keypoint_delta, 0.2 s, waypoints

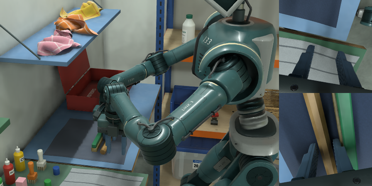R -115 781 1279, 0 100 -1, -98 0 18, 27. L -77 718 1090, -1 100 0, 98 1 -19, 39. Base. Camera 799, 0 42 91, 100 0 0

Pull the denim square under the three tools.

R500478501500500500500500500 L500500500 B500500500
